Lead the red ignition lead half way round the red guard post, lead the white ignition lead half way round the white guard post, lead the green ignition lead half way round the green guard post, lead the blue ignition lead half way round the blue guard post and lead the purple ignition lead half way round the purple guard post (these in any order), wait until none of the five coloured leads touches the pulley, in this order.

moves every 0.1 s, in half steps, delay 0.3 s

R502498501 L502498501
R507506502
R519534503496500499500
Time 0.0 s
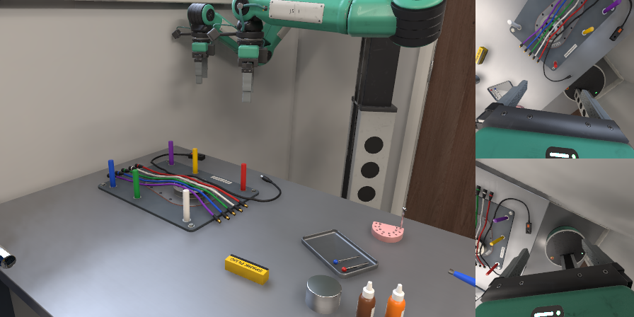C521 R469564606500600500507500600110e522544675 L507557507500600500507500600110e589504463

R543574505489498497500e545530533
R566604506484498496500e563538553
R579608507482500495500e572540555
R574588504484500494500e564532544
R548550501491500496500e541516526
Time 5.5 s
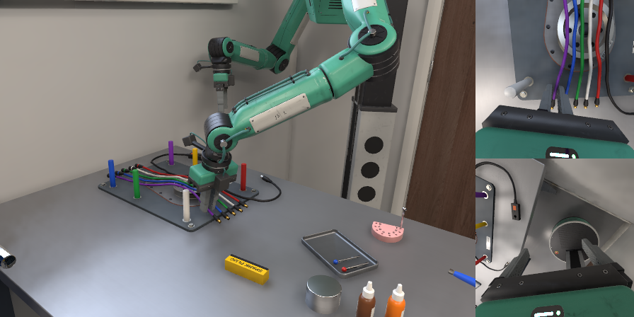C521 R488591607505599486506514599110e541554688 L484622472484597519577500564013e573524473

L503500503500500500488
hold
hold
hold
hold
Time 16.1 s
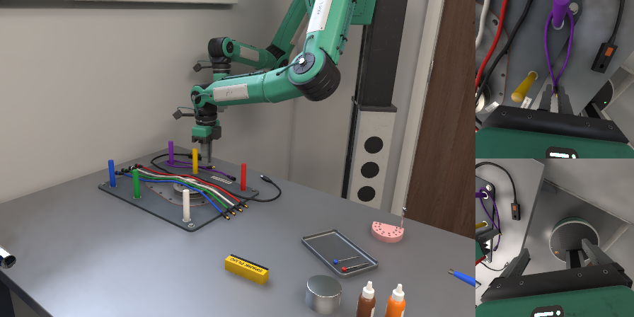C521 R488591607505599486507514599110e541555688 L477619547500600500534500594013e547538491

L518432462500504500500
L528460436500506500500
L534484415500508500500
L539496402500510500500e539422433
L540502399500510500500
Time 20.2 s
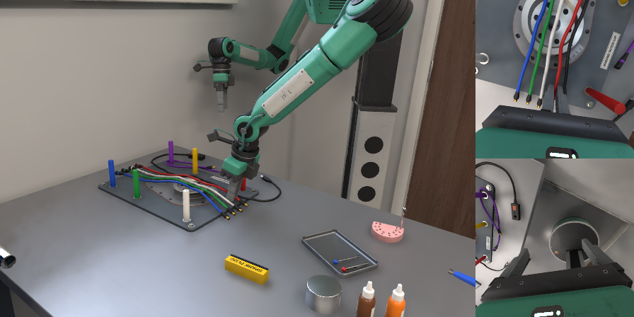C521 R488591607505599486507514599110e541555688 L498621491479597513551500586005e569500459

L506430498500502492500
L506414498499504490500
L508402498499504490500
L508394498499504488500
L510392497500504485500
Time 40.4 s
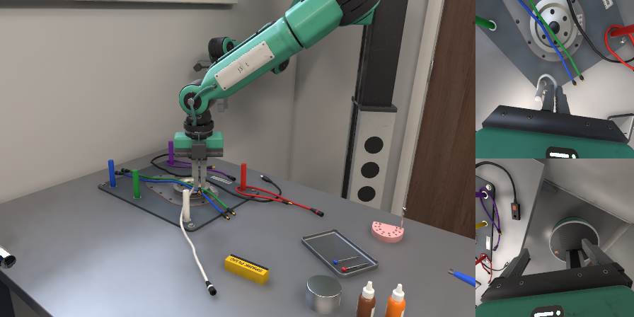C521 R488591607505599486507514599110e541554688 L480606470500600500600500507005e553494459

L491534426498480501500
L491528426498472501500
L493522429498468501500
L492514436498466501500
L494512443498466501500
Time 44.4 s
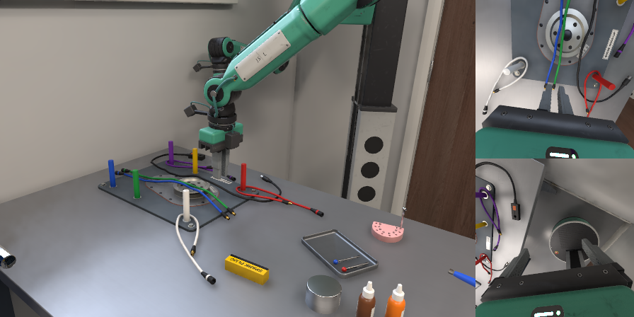C521 R488591607505599486506514599110e541554688 L491605481497600502563500578013e559488457

hold
hold
L501498502501500502500
L501504502504500507500
L502512501510500512500
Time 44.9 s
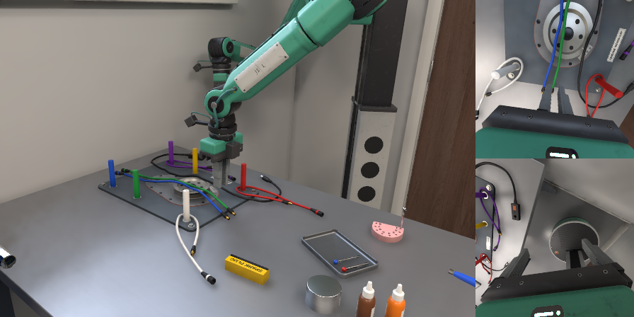C521 R488591607505599486507514599110e541554688 L491608481498600502562500578013e558491457

L502522501513500517500
L502532501516500518500
L501542502513500515500
L501548502505498509500
L503542503501498504500
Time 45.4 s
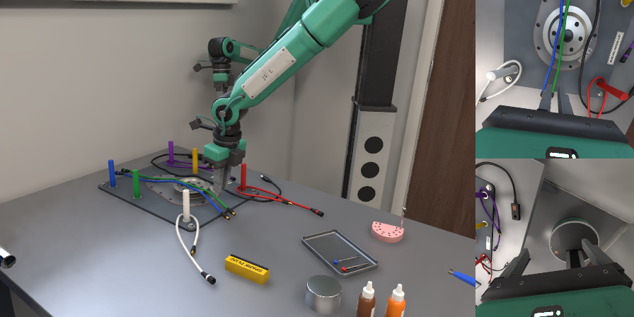C521 R488591607505599486507514599110e541554688 L491612482488599510562500578013e559490457

L503530503501500502500
L502514501
hold
hold
hold
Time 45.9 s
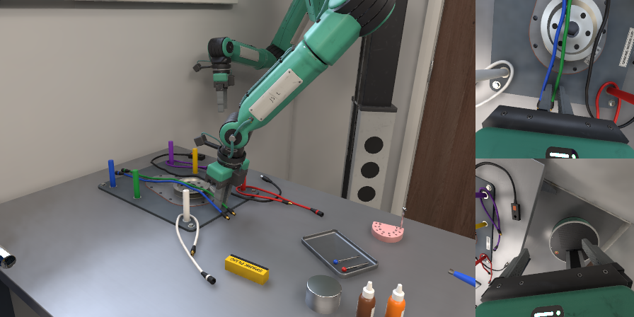C521 R488591607505599486506514599110e541554688 L491623482482597514562500578013e560498460

L502498501500500500487
hold
hold
hold
hold
hold
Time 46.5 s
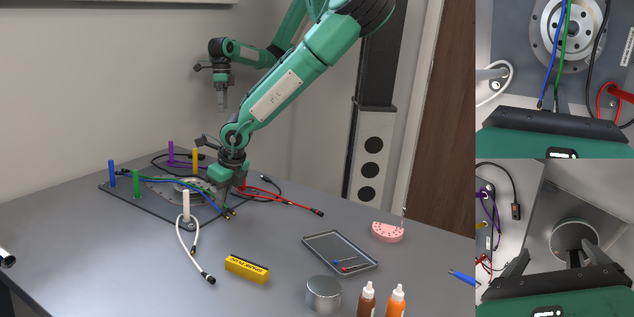C521 R488591607505599486507514599110e541554688 L491623482482597514562500578005e560499460

L501488502
L501474504
L499458504
L499448504499502498500
L501442502498504499500
L502436501
L506424498498504499500
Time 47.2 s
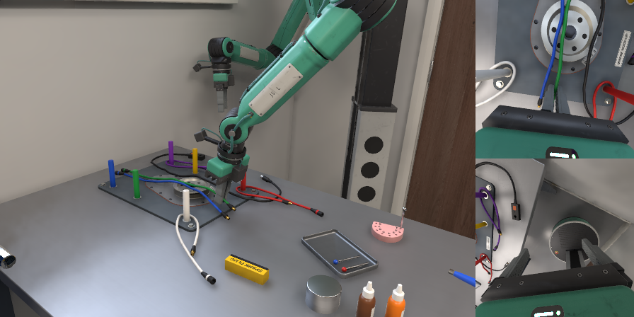C521 R488591607505599486506514599110e541554688 L491617482482597514562500578005e560493458

L508410498497504497500
L508398498497504497500
L508390498497504497500
L512388497496506495500
L513390494496506495500
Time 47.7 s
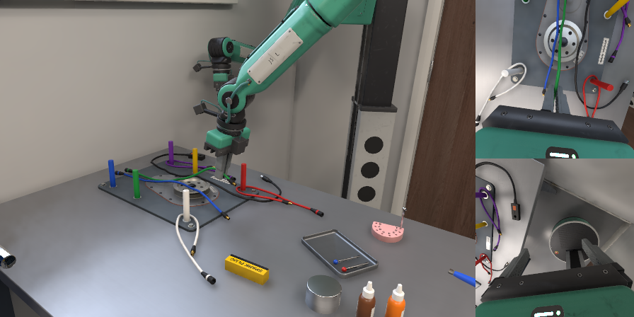C521 R488591607505599486507514599110e541554688 L491600481484598512564501576005e561478454

L514390492496504495500
L516390491496504493500
L518388491494506493500
L516388489495506495500
L507394481496506495500
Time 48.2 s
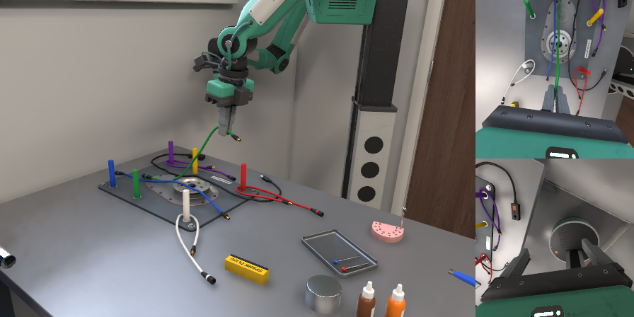C521 R488591607505599486507514599110e541554688 L494571479488599509568501574005e562449454

L500402471496508493500
L494410462496508495500
L488420458497506497500
L484432450497506497500
L478442444497506497500
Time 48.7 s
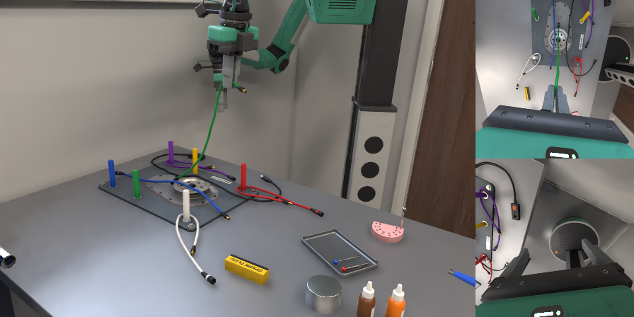C521 R488591607505599486507514599110e541554688 L496540473495600504572501569005e569423461

L469452434497508497500
L462462425497508497500
L456478417498506499500
L453492414498506501500
L455502413498506501500
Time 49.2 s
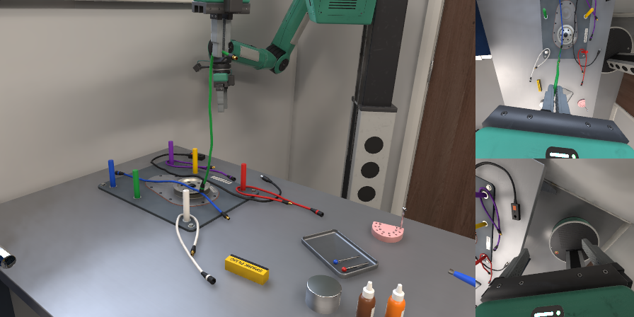C521 R488591607505599486506514599110e541554688 L490525460498600503576500565005e571422462

L456508419498506501500e464572481
L464508433499506502500
L473506447
L475506455496502501500
L479508456496502501500
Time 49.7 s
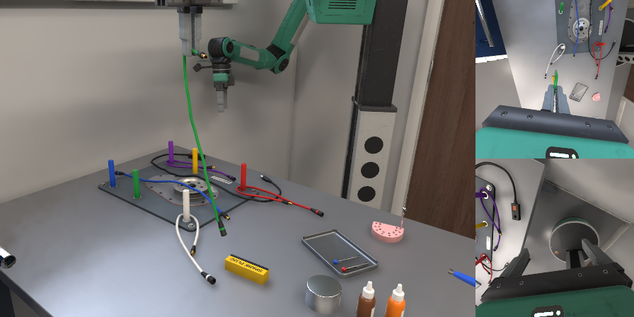C521 R488591607505599486507514599110e541554688 L476524435499600503580499560005e563441456

Re495500497 L489510460e490624493
L494508473e489626499
L496502493e484582502
L499496504498502501500
hold
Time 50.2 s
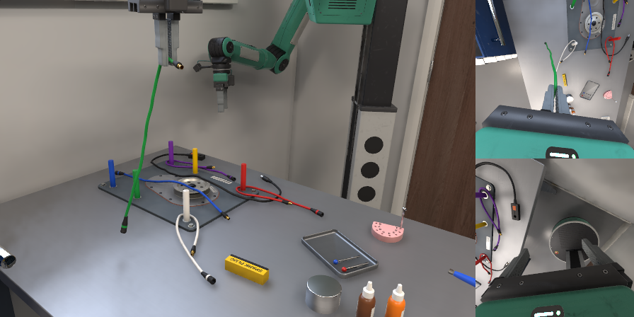C521 R488591607505599486507514599110e541554689 L470526423498600502581500558005e559461453

hold
L505496503500500500500
L505498503
hold
L502502508
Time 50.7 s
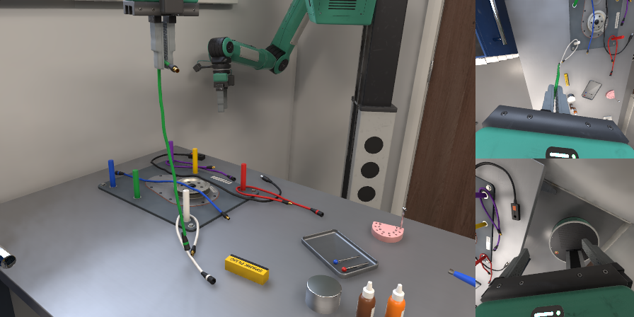C521 R488591607505599486507514599110e541555689 L469527422499600501582500558005e558469454

L497510518
L486526533500498500500
L475546551500496500500
L465562566500496500500
L458568572498496501500
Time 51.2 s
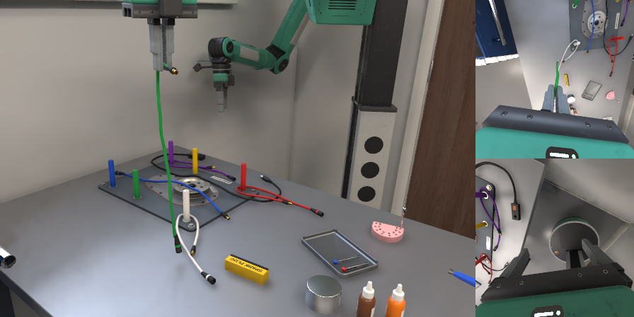C521 R488591607505599486506514599110e541555689 L468528423499600501582500558005e557472454

L457568575498496501500
L457570577500496500500
L459568574500496500500
R502498501 L457570575
L459570574
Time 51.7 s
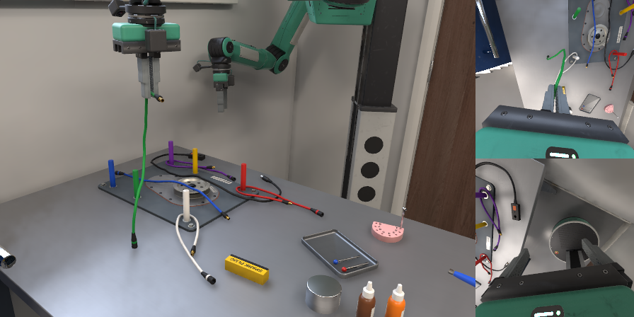C521 R488591607505599486506514599110e541555689 L458545439499600501579500561005e550489458

L459570574
L460570574
L459570574
L459568574498502501500
L459570576
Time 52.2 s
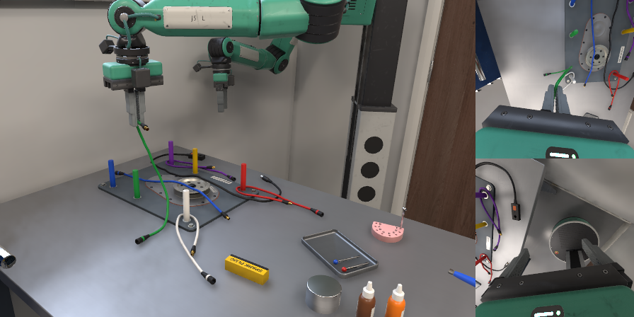C521 R488591607505599486507514599110e541555688 L446565459500600501578500562005e539505467

L460568574498504501500
L462566573500510500500
L465562574501516502500
L471556575499520502500
L487546572498526501500
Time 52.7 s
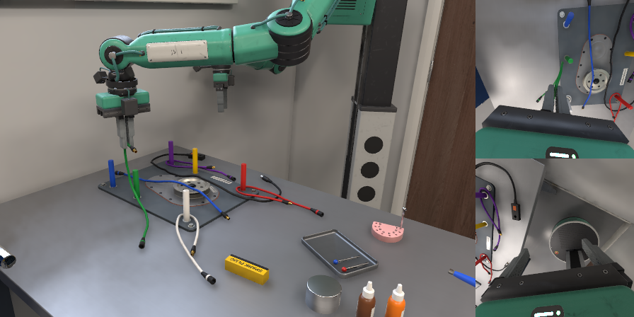C521 R488591607505599486507514599110e541555688 L433586481500600500580500560005e524519484

L514532565498530501500
L541524551500532500500
L563522532502530499500
L567526510502524499500
L564538490500520500500
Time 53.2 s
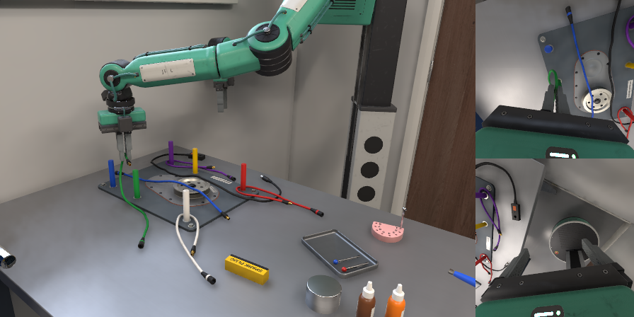C521 R488591607505599486507514599110e541555688 L429599498500600499590500543005e521525492

L550544471500512500500
L533544453502500499500
L519542434502490499500
L510538424500482500500
L504530424498476501500
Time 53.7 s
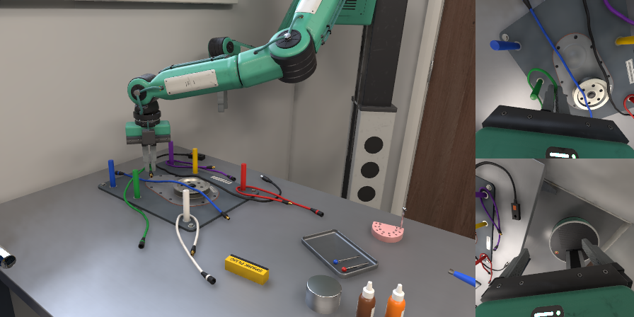C521 R488591607505599486507514599110e541555688 L445609497500600500597500523005e534527485

L503522429498470501500
L506518432498468501500
L507514436501466502500
L506510448501470502500
L504506463498478501500
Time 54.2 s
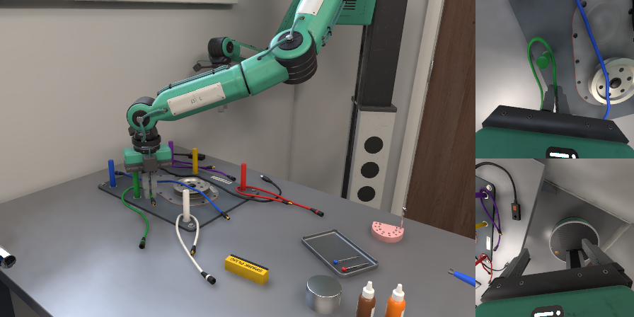C521 R488591607505599486506514599110e540555688 L447618479501600501592499540005e533527486

L505502480498488499500
hold
L502496499500498500500
hold
hold
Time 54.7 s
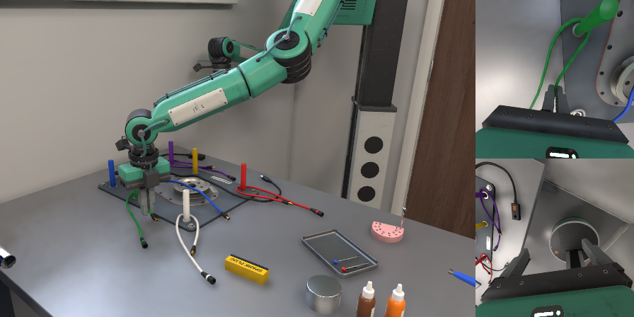C521 R488591607505599486507514599110e541555688 L448622466500600501580499560005e530527487

hold
L502496501500500500510
L502496501500500500508
hold
hold
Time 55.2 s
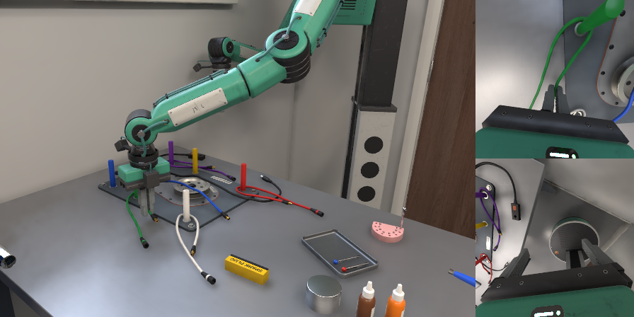C521 R488591607505599486507514599110e541555688 L448622466500600501580499561005e530527487

L503490503
L502476501
L502452501
L502428501
L507410502
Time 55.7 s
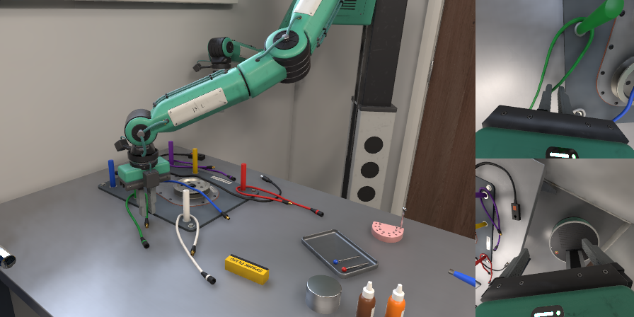C521 R488591607505599486507514599110e541555688 L448621466501600501580499561013e530527487

L509404504
L525416507500498500500e535460455
L546440514501494502500
L572468519502492501500
L592488524504488501500
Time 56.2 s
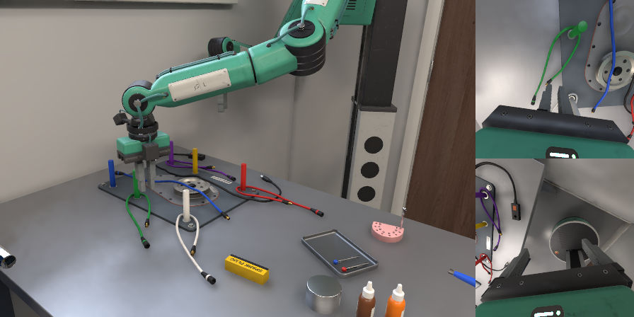C521 R488591607505599486507514599110e541555688 L448603466500600500580500561013e537521478

L601500526502486501500
L606504528502486501500
L599510528502488501500
L590520524502488499500
L570534520502490499500
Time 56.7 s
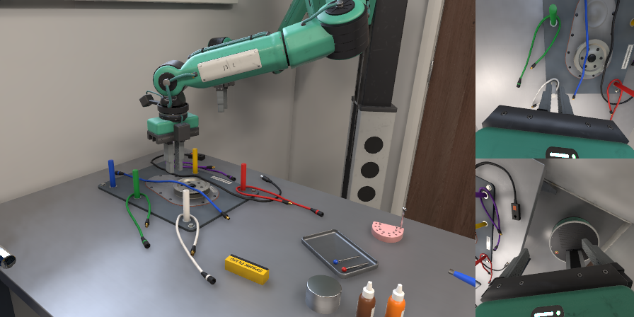C521 R488591607505599486507514599110e541555688 L467595471498600501574501567013e556510465

L543548513
L523552506502498499500
L509542504
L503522503
L503508503
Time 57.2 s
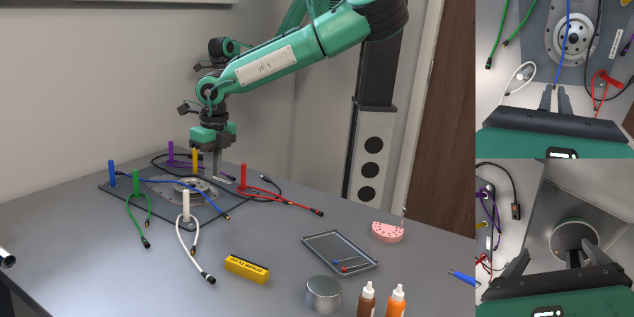C521 R488591607505599486507514599110e540555688 L487604477497600502568500574013e569504461

hold
hold
hold
L502504499504500505500
L502512499510502512500
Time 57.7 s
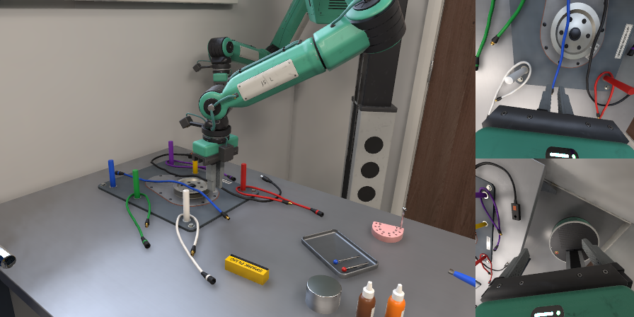C521 R488591607505599486506514599110e540555688 L488608477498600503567500574013e569507462

L504522501515502517500
L502530499518502520500
L502542501515502517500
L501548502
L499542502503500503500
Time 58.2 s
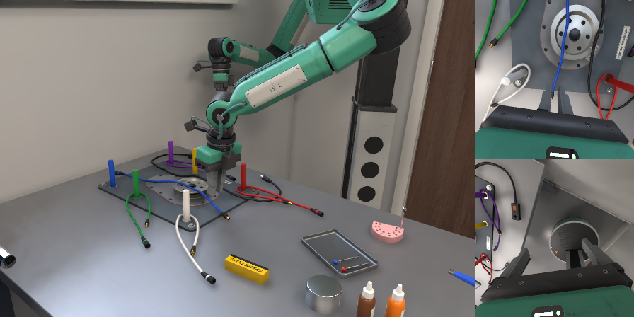C521 R488591607505599486507514599110e540555688 L488612477489599511568500573013e572507462

L501530502
L502514501
hold
hold
hold
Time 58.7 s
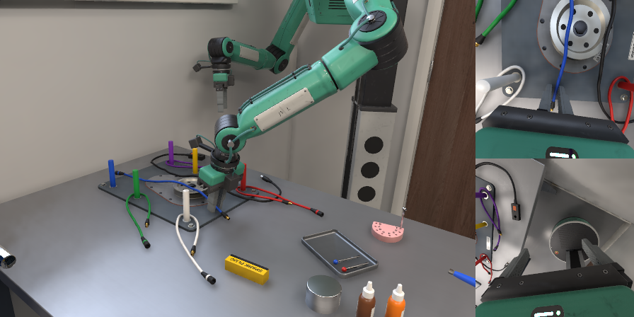C521 R488591607505599486507514599110e540555688 L488623477483597517569499572013e574516467

L502500501500500500487
hold
hold
hold
hold
hold
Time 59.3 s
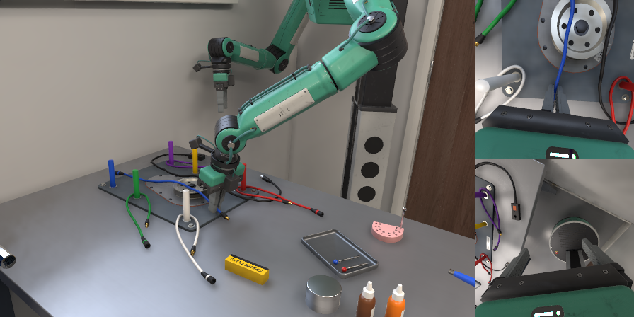C521 R488591607505599486506514599110e540555688 L488623476483597517569500572005e573516467

L503488503
L501474504
L499456504498502501500
L499446504
L497442505498502499500
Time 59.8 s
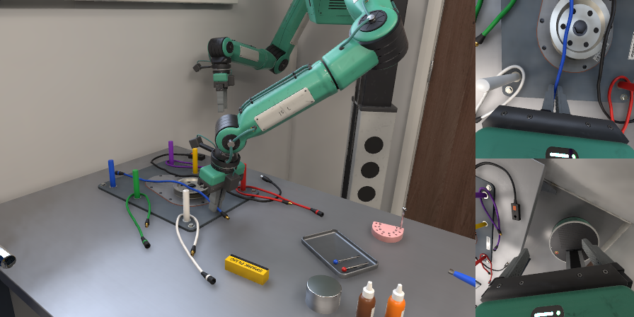C521 R488591607505599486507514599110e540555688 L488621476483597517569500573005e574514466

L494438508
L493426510497502497500
L489410512497504497500
L487398514496506495500
L487392514496504495500
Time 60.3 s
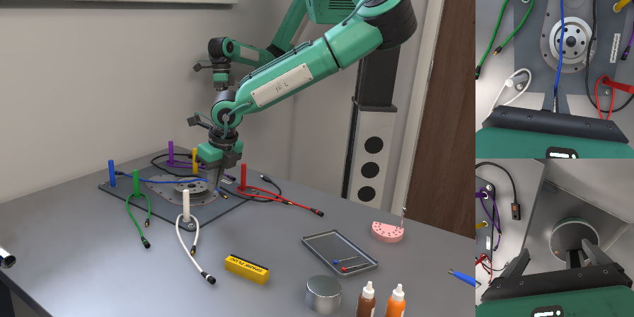C521 R488591607505599486507514599110e540555688 L486608478484598515570501571005e574505461

L484390517495504495500e472418481
L483392519494504493500e467420486
L479392521494506493500e475440493
L477390523494506493500e489482499
L479392521494504493500e496506501
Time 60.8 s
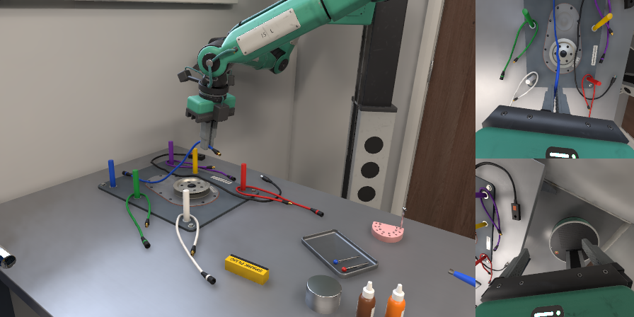C521 R488591607505599486507514599110e540554688 L482580481488599511573501569005e568483454

L480394516494504493500e490514503
L477394508494506493500e482514503
L477398498494506493500e474504503
L475408486494506493500e470508504
L472414475494506493500e469520507
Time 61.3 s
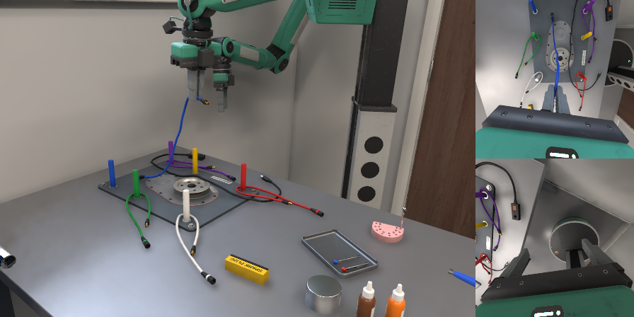C521 R488591607505599486507514599110e541554688 L474552486495600506576500565005e564476454

L470428467496506495500e465532510
L467440457497506497500
L465452443497506497500
L461458430495506497500
L461474420496506499500
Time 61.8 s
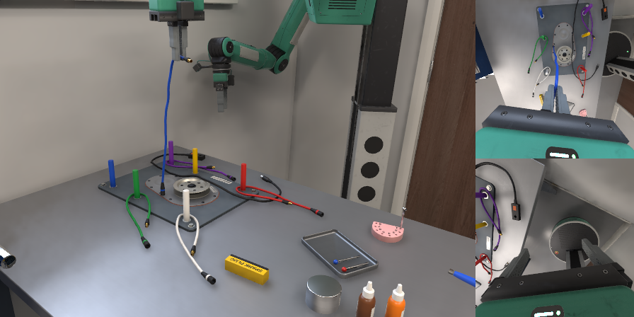C521 R488591607505599486506514599110e540554688 L466530480501600502579498561005e557479455

L459486414498506501500
L460500411498506501500
L462506415498506501500
L468508430
L474506443496502501500
